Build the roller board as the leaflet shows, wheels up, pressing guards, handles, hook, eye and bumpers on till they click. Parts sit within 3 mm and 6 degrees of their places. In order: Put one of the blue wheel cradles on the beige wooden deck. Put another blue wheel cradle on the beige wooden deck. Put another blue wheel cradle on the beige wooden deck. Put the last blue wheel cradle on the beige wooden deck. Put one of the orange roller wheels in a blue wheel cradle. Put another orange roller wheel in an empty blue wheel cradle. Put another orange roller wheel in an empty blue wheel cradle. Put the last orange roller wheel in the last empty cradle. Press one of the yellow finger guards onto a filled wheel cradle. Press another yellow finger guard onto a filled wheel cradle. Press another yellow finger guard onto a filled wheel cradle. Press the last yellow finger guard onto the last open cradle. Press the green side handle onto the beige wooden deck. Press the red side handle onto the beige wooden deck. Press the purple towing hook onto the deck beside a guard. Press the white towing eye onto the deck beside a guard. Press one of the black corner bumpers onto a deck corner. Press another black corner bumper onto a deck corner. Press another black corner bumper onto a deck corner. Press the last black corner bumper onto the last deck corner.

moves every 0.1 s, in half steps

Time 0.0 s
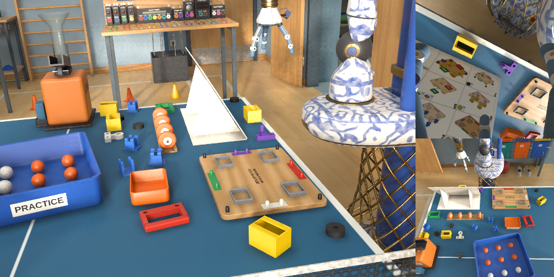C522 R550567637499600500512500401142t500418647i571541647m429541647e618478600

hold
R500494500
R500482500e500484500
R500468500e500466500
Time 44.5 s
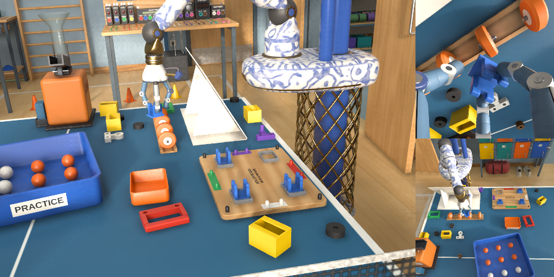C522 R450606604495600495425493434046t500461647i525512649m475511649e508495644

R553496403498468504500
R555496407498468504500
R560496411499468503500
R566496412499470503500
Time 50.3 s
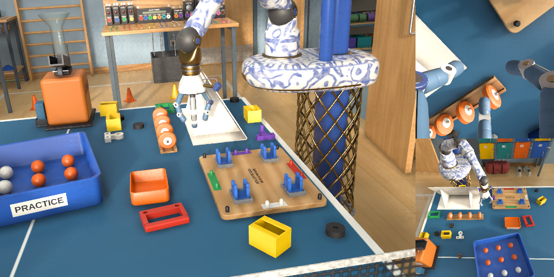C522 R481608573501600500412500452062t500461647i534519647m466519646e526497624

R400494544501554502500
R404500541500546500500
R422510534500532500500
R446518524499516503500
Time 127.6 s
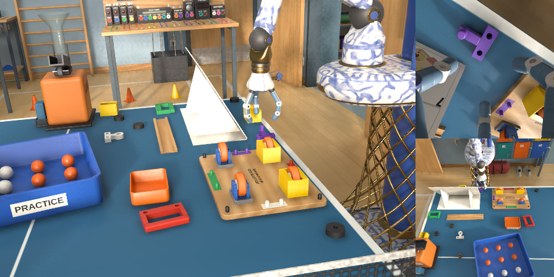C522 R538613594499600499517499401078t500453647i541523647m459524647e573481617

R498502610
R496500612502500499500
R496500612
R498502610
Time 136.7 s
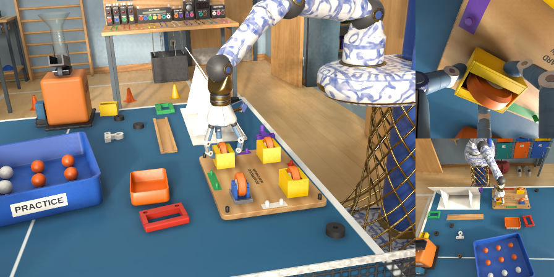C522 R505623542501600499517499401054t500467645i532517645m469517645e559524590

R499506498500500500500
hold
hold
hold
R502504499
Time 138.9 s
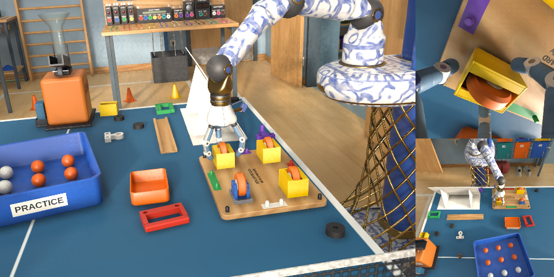C522 R505623542500600499517499401077t500454646i541523646m460523646e559523590

R500490500
R500466500502500499500
R499438503502498499500
R497412507500494500500
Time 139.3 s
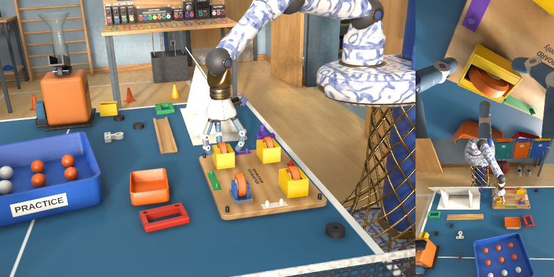C522 R505617542501600500517500402079t500453646i541523646m458524647e560519591

R493398515500490500500
R490392521500488500500
R489394527501486497500
R487396531501486497500
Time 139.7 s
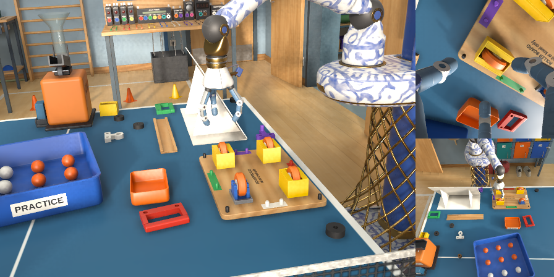C522 R504597546500600500524500403079t500453646i541523646m458524647e562506596

R487406531500490500500
R489426527500494500500
R492450520
R494478509
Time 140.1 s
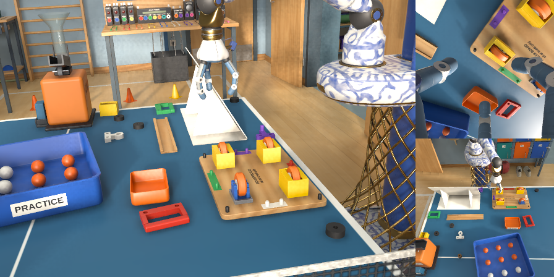C522 R501579552500600499531499405079t500453646i541523646m458524647e564499601

R498494501
hold
hold
B501499500
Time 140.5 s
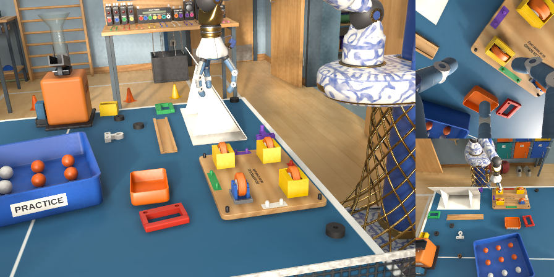C522 R501577552501600500531499405079t500453646i541523646m458524647e564499601

B503496500
B507490500
B511484500
B515478500
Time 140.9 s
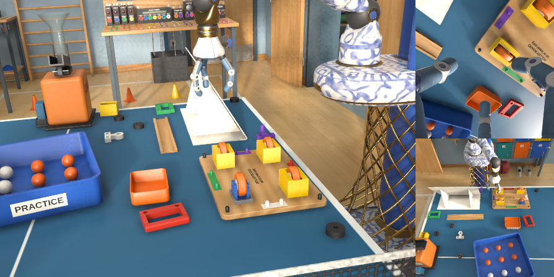C522 R497577555501600500531500405079t500453646i541523646m458524647e561499604

B519472500
B522467501
B526462501
B529457500
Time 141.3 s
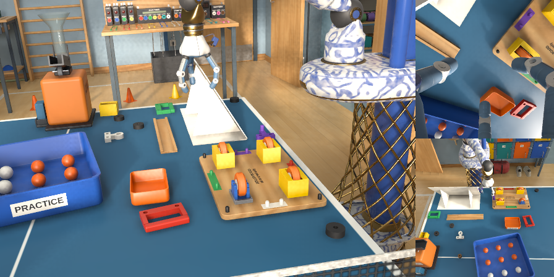C522 R488577565501600500531499405079t500453646i541523646m458524647e549499616

B532453500
B534450500
B537447501
B538444501
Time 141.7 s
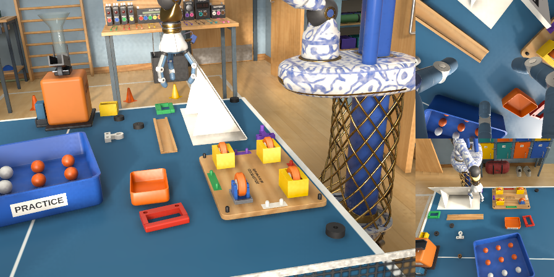C522 R468577585501600500531499405079t500453646i541523646m458524647e531499634

B540441501
B541440500
B541439500
B541439500
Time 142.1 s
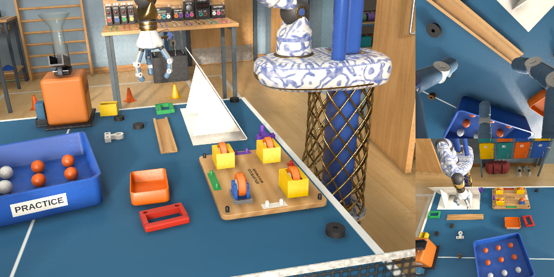C522 R447577607501600500531499405079t500453646i541523646m458524647e510499656

B541440501
B541440501
B540442501
B538445500
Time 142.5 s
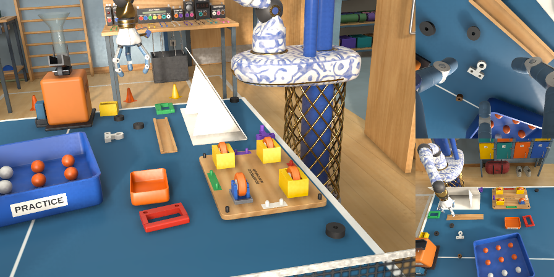C522 R425577629501600500531499405079t500453646i541523646m458524647e488499678

B535448500
B533451500
B531455501
B528459501
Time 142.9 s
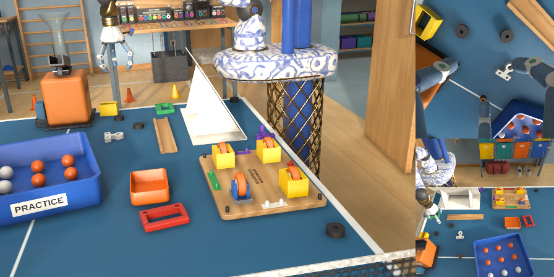C522 R407577648501600499532499405079t500453646i541523646m458524647e470499697

B525463500
B521469500
B517474500
B514480500
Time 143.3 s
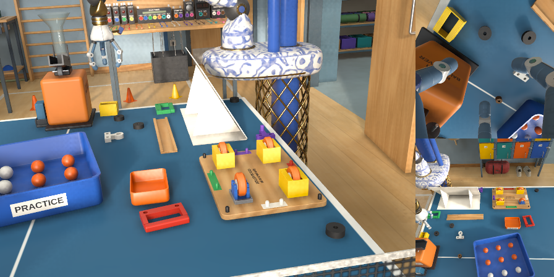C522 R396577659501600500532499405079t500453646i541523646m458524647e459499709

B510486500
B506492500
hold
hold
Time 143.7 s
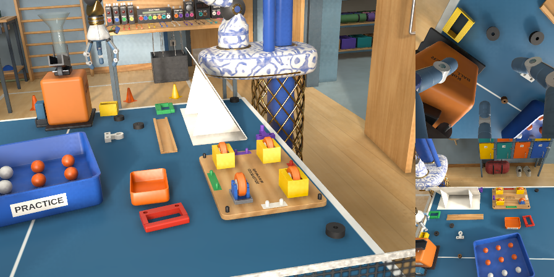C522 R392577663501600500532499405079t500453646i541523646m458524647e455499712

hold
hold
hold
R497520517500496500500
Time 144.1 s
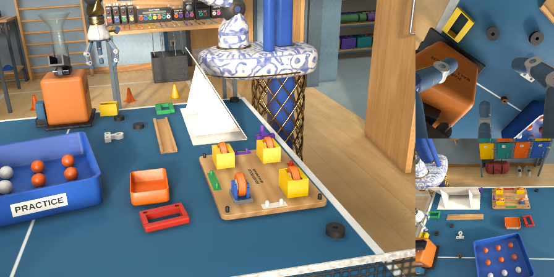C522 R392578663501600500532499405079t500453646i541523646m458524647e455499712

R494544533500490500500
R491566550500484500500
R489578558500480500500
R490588563500478500500
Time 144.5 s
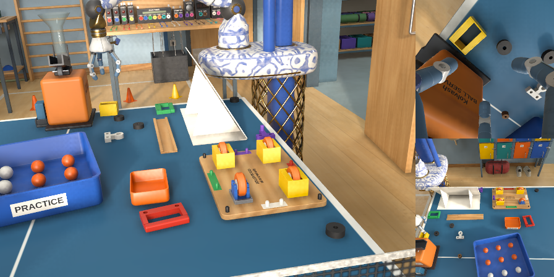C522 R390593674501600500543499410079t500453646i541523646m458524647e452500718

R488590561501476502500
R491592554501478502500
R493592546500480500500
R495576532498488501500
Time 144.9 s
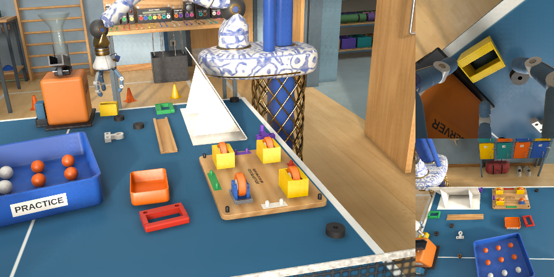C522 R388612685501600500557500418079t500453646i541523646m458524647e447508723

R497556517499494503500
R499530506
R500510500500500500500
hold
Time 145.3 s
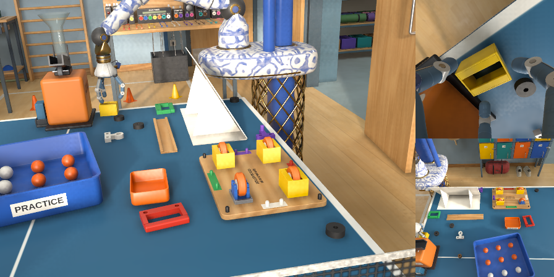C522 R387618686500600500558500418079t500453646i541523646m458524647e445512724

hold
hold
R503508493
R505518489502500499500
R504524492
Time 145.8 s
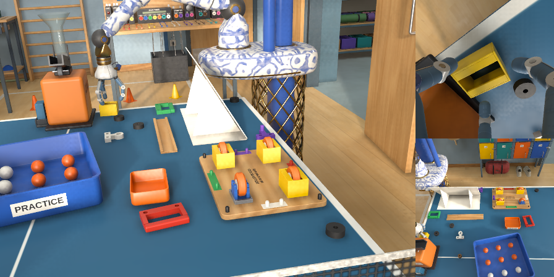C522 R388621685501600500558500418079t500453646i541523646m458524647e445513723

R502526496
R500524500
R500520500
R500514500
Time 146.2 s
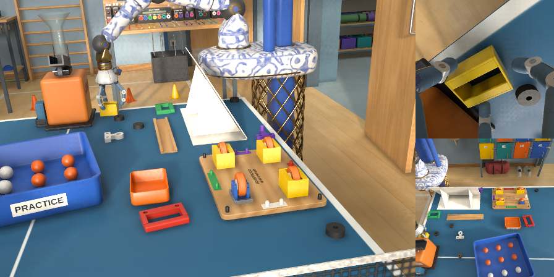C522 R388625685501600501558500418079t500453646i541523646m458524647e444517722

R500512500
hold
hold
hold
Rt500503501i498499501m502499500
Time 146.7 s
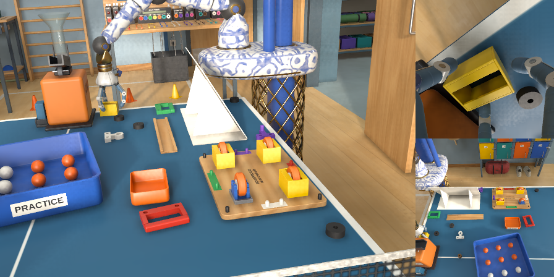C522 R388627685500600501558500418079t500453646i541523646m458524647e444518722

Rt500505501i496498501m504497500
Rt500505500i496498500m504497500
Rt500506500i495498500m504497500
Rt500506500i495498500m505498500
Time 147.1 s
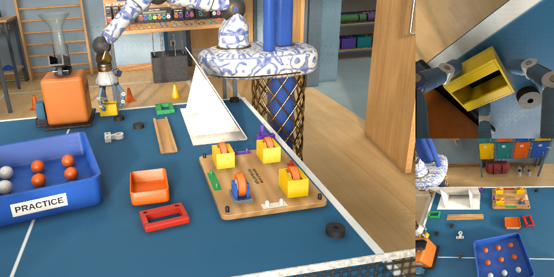C522 R388627685500600501558500418067t500460647i536521647m463521647e444518722

Rt500506500i496498500m505498500
Rt500506500i496497500m505497500
Rt500501500i496497500m500499500
Ri496497500
Rt500509497i492495497m510493497
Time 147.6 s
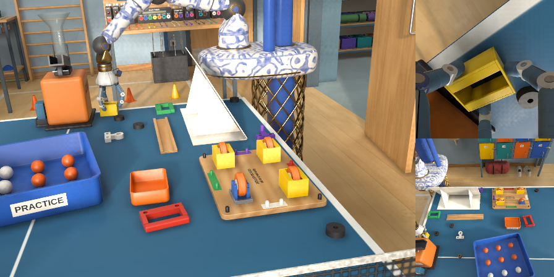C522 R388626685500600501558500418060t500463647i531518647m465520647e444518722

Rt500518494i483490494m521488493
Rt500524492i476486490m528484489
R500496500t500522492
R500472500t500521493m525483490
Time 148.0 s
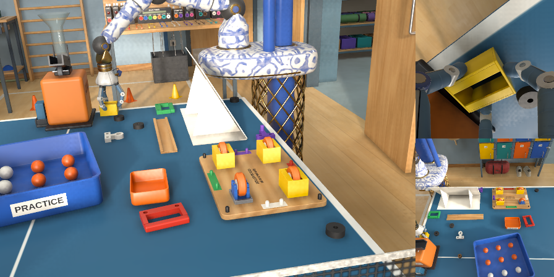C522 R388626685500600501558500418056t500466646i530517646m467521646e444518722

R500448500
R501438502
R501444502
R500466500500500500500
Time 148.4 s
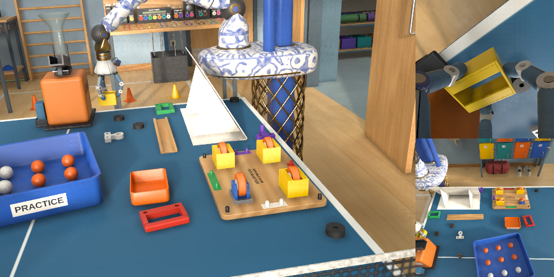C522 R388614685500600500558500418056t500466646i530517646m467521646e446510723

hold
hold
hold
Ri477487490m525482489
B498502500
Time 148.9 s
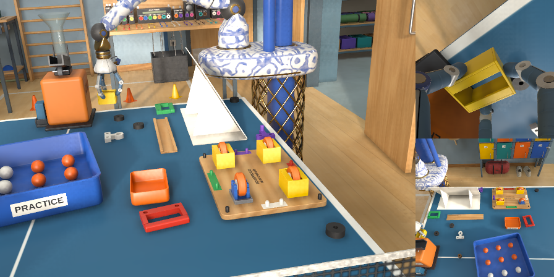C522 R388614684500600500558500418056t500466646i529517646m467521646e447509723

B496506500
B493511500
B489516500
B486520500
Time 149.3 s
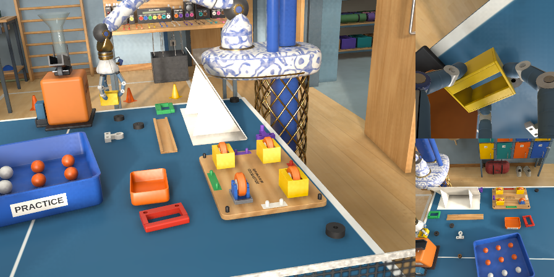C522 R393614680500600500558500418055t500466646i529517646m467520646e450509720

B484523499
B481527499
Rm525481490 B479530499
B477533500
